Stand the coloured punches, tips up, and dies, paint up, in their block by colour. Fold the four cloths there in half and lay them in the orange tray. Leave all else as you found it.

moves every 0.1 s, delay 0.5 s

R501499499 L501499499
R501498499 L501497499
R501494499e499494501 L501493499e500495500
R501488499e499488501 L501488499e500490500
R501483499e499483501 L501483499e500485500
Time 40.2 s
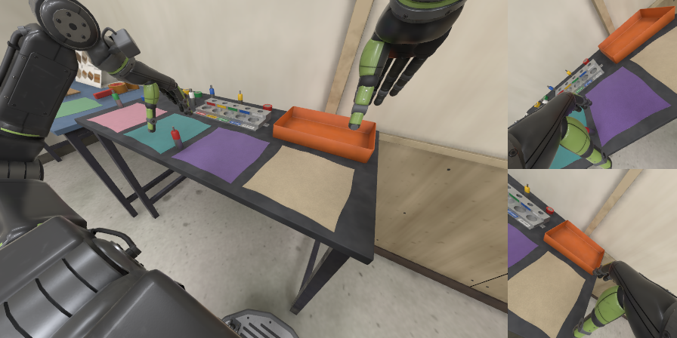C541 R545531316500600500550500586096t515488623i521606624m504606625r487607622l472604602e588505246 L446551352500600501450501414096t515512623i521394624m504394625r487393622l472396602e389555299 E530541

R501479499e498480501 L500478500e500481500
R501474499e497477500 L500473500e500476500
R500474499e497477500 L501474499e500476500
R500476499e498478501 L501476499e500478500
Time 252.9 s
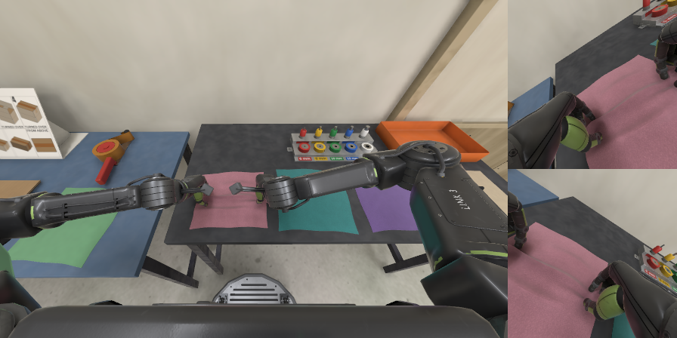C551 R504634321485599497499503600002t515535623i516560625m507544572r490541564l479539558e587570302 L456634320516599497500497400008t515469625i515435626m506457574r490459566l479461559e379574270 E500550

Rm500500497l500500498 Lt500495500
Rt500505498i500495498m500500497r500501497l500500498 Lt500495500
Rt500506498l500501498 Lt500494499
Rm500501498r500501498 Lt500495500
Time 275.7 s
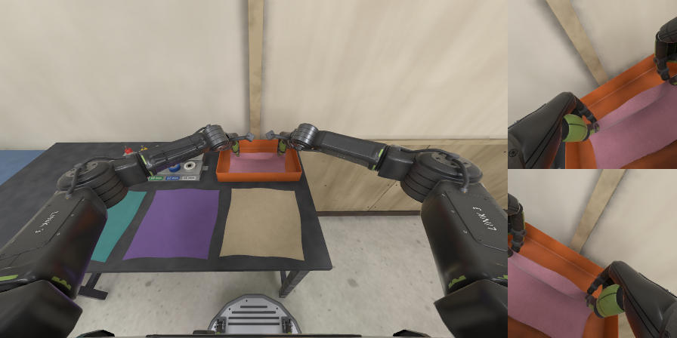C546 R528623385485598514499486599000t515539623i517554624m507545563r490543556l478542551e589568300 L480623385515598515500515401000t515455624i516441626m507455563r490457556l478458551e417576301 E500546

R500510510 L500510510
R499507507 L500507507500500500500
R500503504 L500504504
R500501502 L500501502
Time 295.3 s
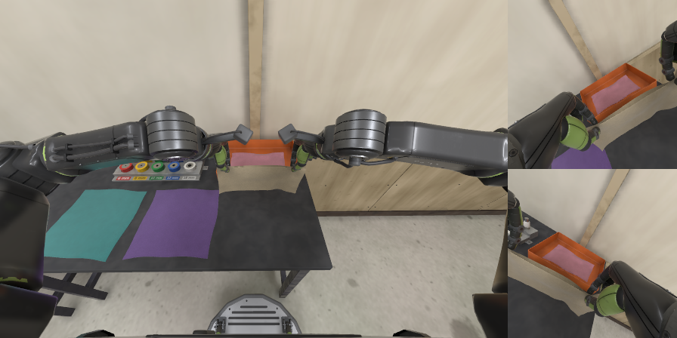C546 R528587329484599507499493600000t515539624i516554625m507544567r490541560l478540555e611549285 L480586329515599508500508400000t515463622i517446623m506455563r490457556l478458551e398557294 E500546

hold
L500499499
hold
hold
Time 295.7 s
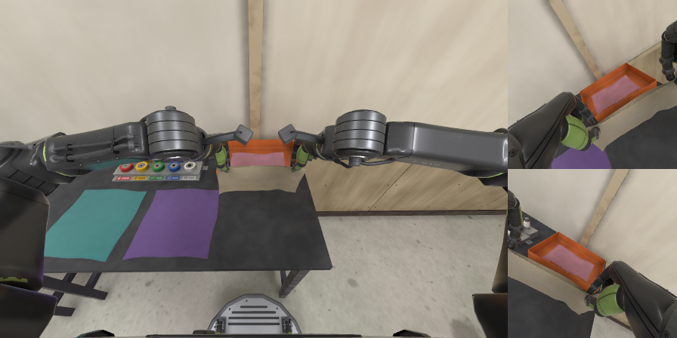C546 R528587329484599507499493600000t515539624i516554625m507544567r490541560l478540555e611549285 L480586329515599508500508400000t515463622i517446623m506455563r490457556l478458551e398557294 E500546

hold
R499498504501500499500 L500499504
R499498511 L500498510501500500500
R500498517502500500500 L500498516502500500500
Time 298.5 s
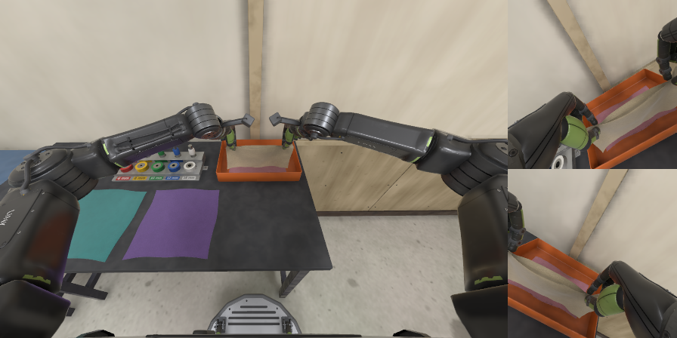C546 R528602367485598514499486599000t515539624i516554625m507544567r490541560l478540555e601558294 L480602367515598515500515401000t515463622i517446623m506455563r490457556l478458551e406566298 E500546

hold
hold
hold
hold
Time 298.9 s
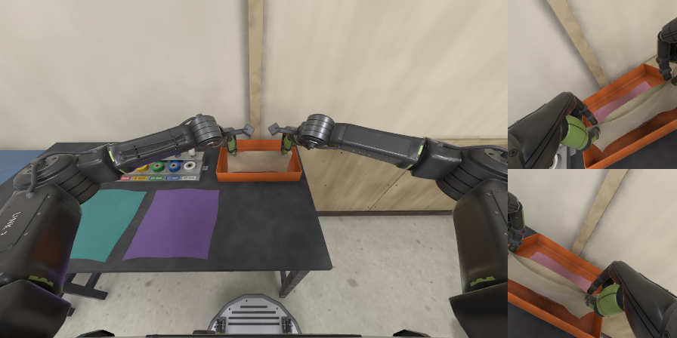C546 R528605367485598514499485599000t515539624i516554625m507544567r490541560l478540555e601560294 L480605367515598515500515401000t515463622i517446623m506455563r490457556l478458551e406567298 E500546

hold
R500502501 L499502501
R500505504 L499505504
R500508507 L500509507
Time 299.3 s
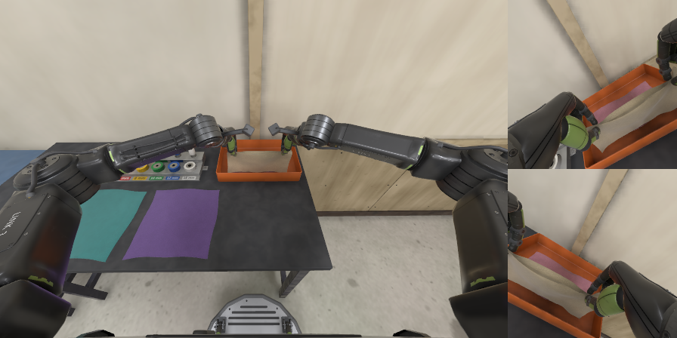C546 R528605367485598514499485599000t515539624i516554625m507544567r490541560l478540555e601560294 L480605367515598515500515401000t515463622i517446623m506455563r490457556l478458551e406567298 E500546

R500509509 L500510509
R500510510 L500511509
R499510510 L500510510
R499510509 L500510510
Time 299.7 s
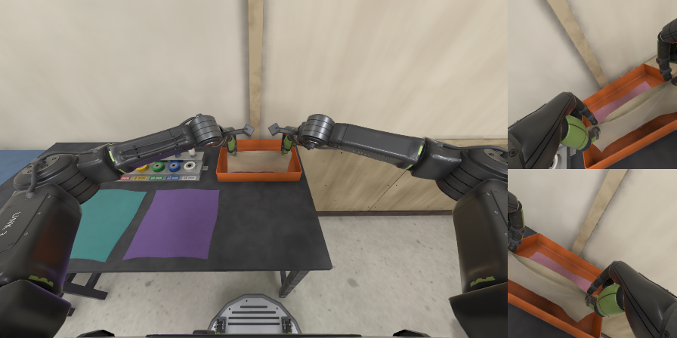C546 R528606368485598514499485599000t515539624i516554625m507544567r490541560l478540555e600560295 L479606368515598515500515401000t515463622i517446623m506455563r490457556l478458551e406568298 E500546

R500510510 L500510510
R500510510 L500510510
R500509510 L500509510
R500509510 L500509510
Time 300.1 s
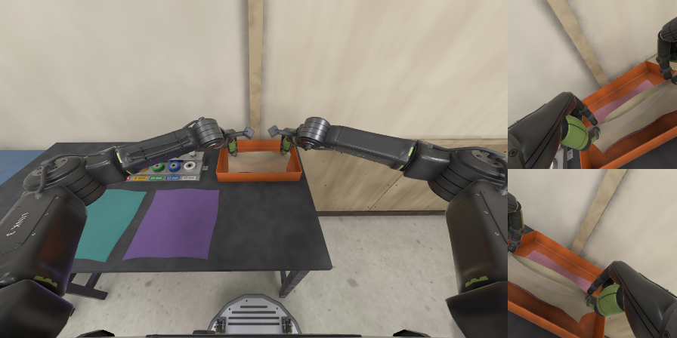C546 R528611372485598514499486599000t515539624i516554625m507544567r490541560l478540555e598563296 L479611372515598515500515401000t515463622i517446623m506455563r490457556l478458551e409570299 E500546

R499509511 L500509511
R499510511 L499510511
R500509510 L500510510
R500509510 L500509510
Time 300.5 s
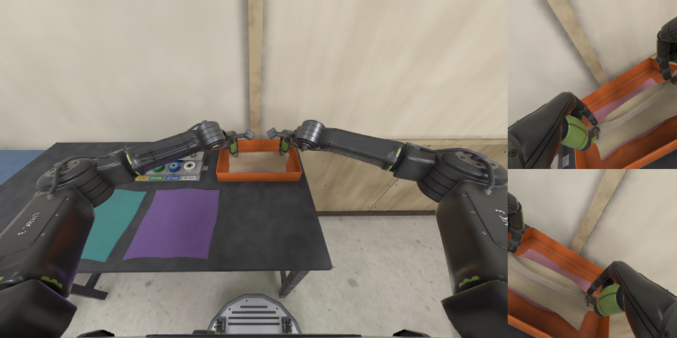C546 R528616377485598514499486599000t515539624i516554625m507544567r490541560l478540555e595565297 L479616377515598515500515401000t515463622i517446623m506455563r490457556l478458551e411573299 E500546

R500509511 L500509511
R499509511 L500509511
R500509511 L500509511
R500508511 L500509511500500499500
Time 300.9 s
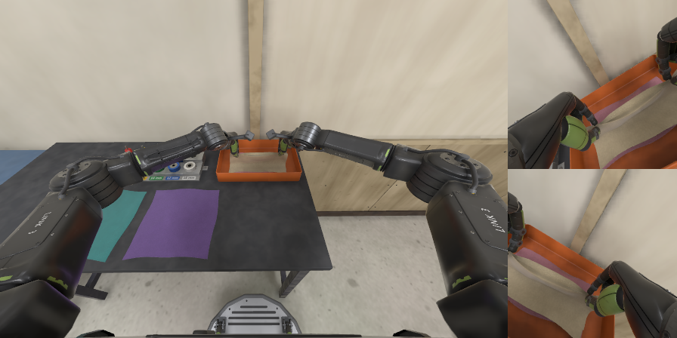C546 R528620382485598514499486599000t515539624i516554625m507544567r490541560l478540555e591567299 L479620382515598515500515401000t515463622i517446623m506455563r490457556l478458551e415575300 E500546

R500508511 L500509511
R499508511 L500508511e513500504
R500508511 L500507511
R500506508 L500505508
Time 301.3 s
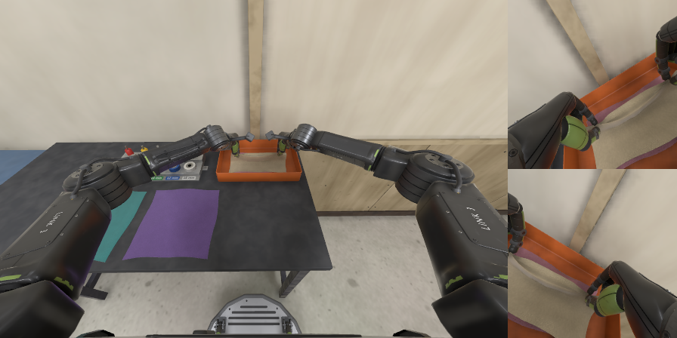C546 R528625387485598514499486599000t515539624i516554625m507544567r490541560l478540555e587569301 L479625387515598515500515401000t515463622i517446623m506455563r490457556l478458551e419577301 E500546

R500504505 L500504504
L500501502
hold
hold
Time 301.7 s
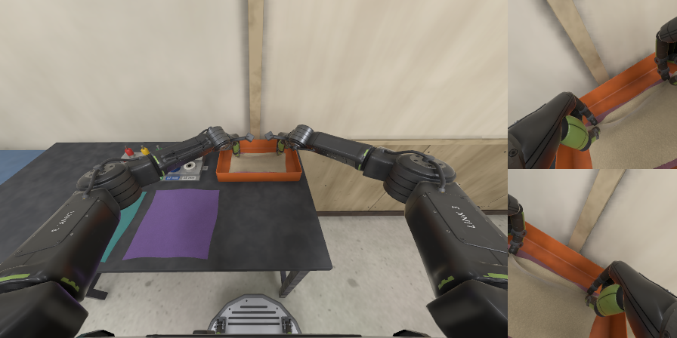C546 R528629393485598514499486599000t515539624i516554625m507544567r490541560l478540555e582571302 L479629393515598515500515401000t515463622i517446623m506455563r490457556l478458551e424577303 E500546

hold
hold
R499499499i500498499 L498500499
R498499499t501498500i500502500m500500502r500500502l501500501 L497501499t500501501i499498501m500500502r500501502l500501501
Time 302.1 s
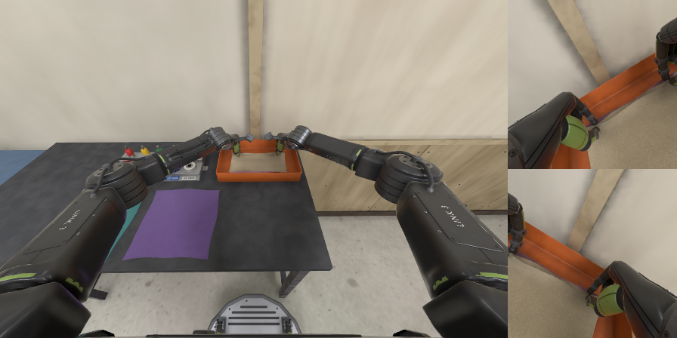C546 R528631395485598514499486599000t515539624i516554625m507544567r490541560l478540555e580572303 L479631395515598515500515401000t515463622i517446623m506455563r490457556l478458551e426578303 E500546

R498499499t500490501i499510501r499500503l500500502 L498500500t500509502i498490502m500501504r500502506l500501503
R499499500t501484501i499516501r499500504l500500503 Lt500514502i498484502m500503508r501503507l501503506
Rt500486501m500500502 Lt500513501i499486501m500501509r500501507l501502507
Rr500500502l500500502 L500499500
R499498499m499500502r500500502 Lr500499503
R499498500m499500502 L500498500m500500502r500500502
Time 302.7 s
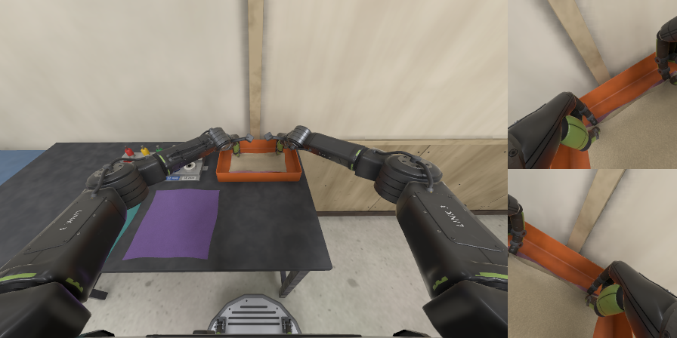C546 R528631395485598514499485599000t515539623i516555625m507544568r490541561l479540555e580572303 L479632395515598515500515401000t515463623i517445623m506455564r490458557l478459552e425578303 E500546

R499497500m500500502r500499501l501499501 L500497500l500500501
R500496500m500500502 L500495500
R500493499 L500493499
R500490499m500500502 L499491498
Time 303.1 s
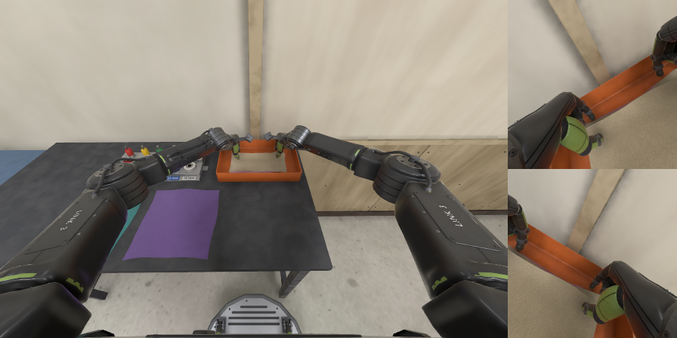C546 R528631396485598514499486599019t515524625i515570626m507544571r490541564l478540558e579572303 L479632396515598515500515401019t515477624i516430625m507456573r490460565l479461559e426578303 E500546

R500486498 L499487498
R500483497 L499483498
R500480496 L500479496
R501477496 L500477495
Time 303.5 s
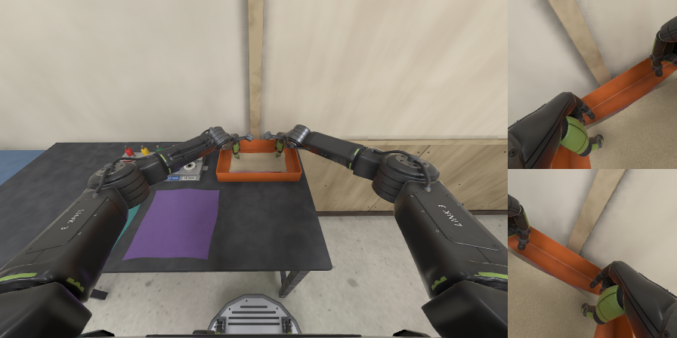C546 R527630396485598514499485599020t515523625i515571626m506544573r490540566l479539559e579572303 L479631396515598515500515401019t515477624i516429625m507457574r490460566l478461560e426578303 E500546

R500478495 L500478496
R499481495 L499482496
R500489497 L500489496
R500496498 L500495498
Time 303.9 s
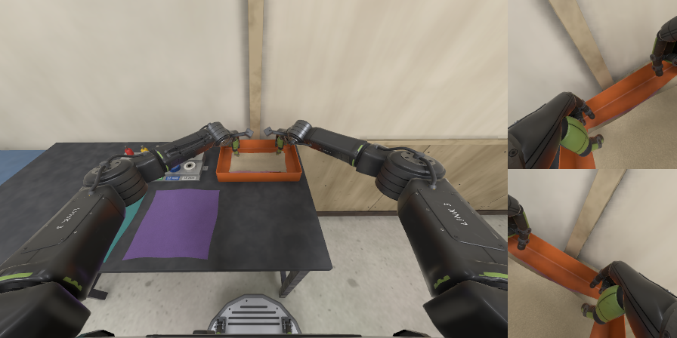C546 R527624396485598514499485599020t515523625i515571626m506544574r490540566l479539559e581568303 L479625396515598515500515401019t515478624i516429625m507457574r490460566l478461560e424575304 E500546

hold
hold
hold
hold
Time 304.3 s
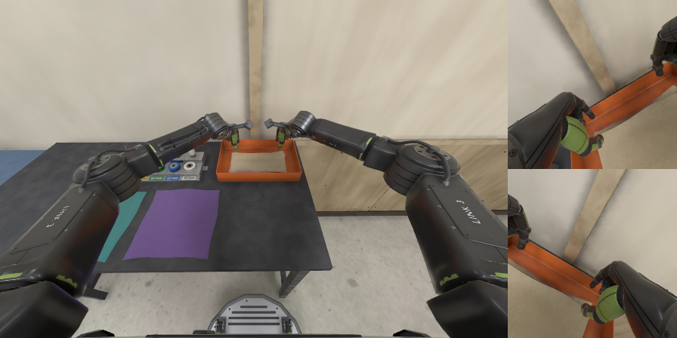C546 R527616395485598514499485599020t515523625i515571626m506544574r490540566l479539559e583565303 L479617394515598515500515401019t515478624i516429625m507457574r490460566l478461560e422572304 E500546

hold
L500499498
hold
hold
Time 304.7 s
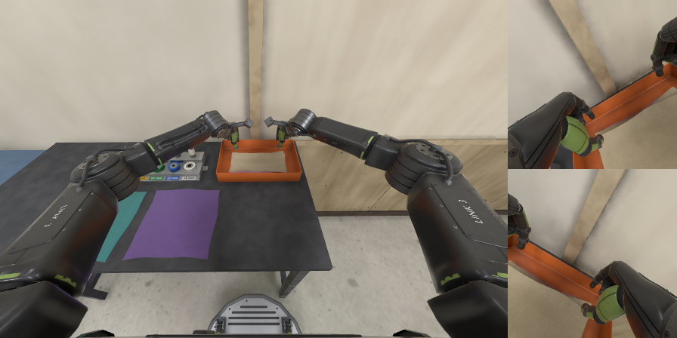C546 R527616394485598514499485599020t515523625i515571626m506544574r490540566l479539559e583565303 L479616394515598515500515401019t515478624i516429625m507457574r490460566l478461560e422572304 E500546

R500494492t500495500i500505500 L500494492t500506500i500493500
R500489485t500493500i500506500 L499489485e489492498
R499487477 L497485477e484491497
R496488471 L496486471
R494490468499500500500 L494489469499500500500
R493492467498500500500 L493491469498500501500
R492495467497500500500 L491494468497500500500
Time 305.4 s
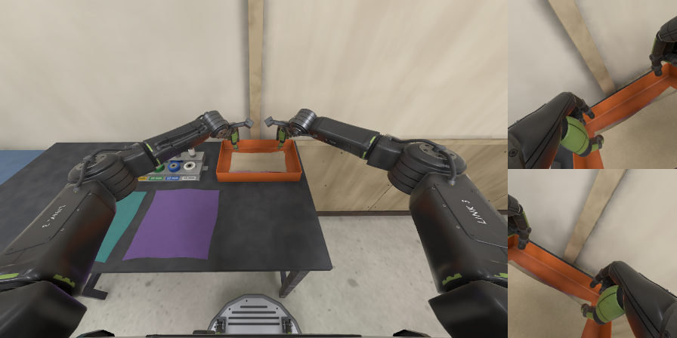C546 R527614391485598514499485599025t515519625i515575626m506544575r490540566l479539559e585564302 L479615391515598515500515401026t515481624i515424625m507457574r490460566l478461560e420570303 E500546

R491497467 L490496467
R490498467498500500500 L489498466498500500500
R490498467497500500500 L490498467498500500500e482497489
R490498467 L490498467497500500500
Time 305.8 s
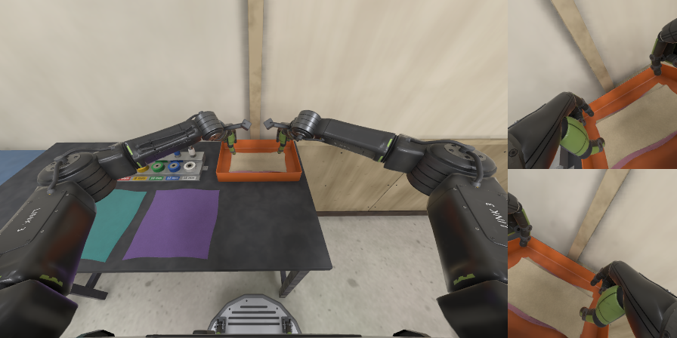C546 R525610379485598514500486599029t515516625i515577626m506544575r490540566l479539559e592562299 L477610379515598514501514401029t515483624i515423625m507457574r490460566l478461560e410569300 E500546

R490498467498499500500 L489498467
R490499466497499500500 L489499467498501500500
R489499467497500500500 L489499467497500501500
R487499469 L488499469497500501500
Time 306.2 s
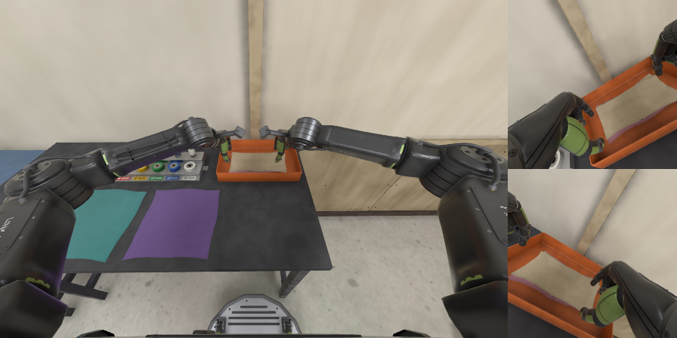C546 R521609365485598511500489599029t515516625i515577626m506544575r490540566l479539559e596561297 L473609365515598512501512401029t515483624i515423625m507457574r490460566l478461560e401569294 E500546

R485501471498500500500 L485500472498500500500
R482503474498500500500e488498507 L481502475498500500500e479495480
R479504477498500500500 L478503478498501500500
R475504480 L475504481
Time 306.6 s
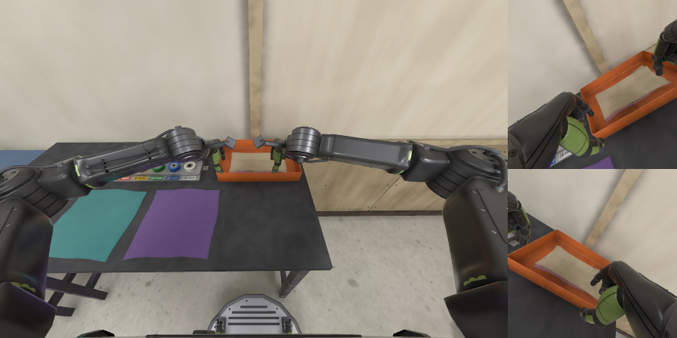C546 R517609351485599508499492600029t515516625i515577626m506544575r490540566l479539559e597561297 L468609351515599508501508400029t515483624i515423625m507457574r490460566l478461560e393568288 E500546

R473506483498500500500 L473507483498500500500
R471507484 L471507486498500500500
R471507485499500500500 L471507487
R471507485499500500500 L470507486499501500500
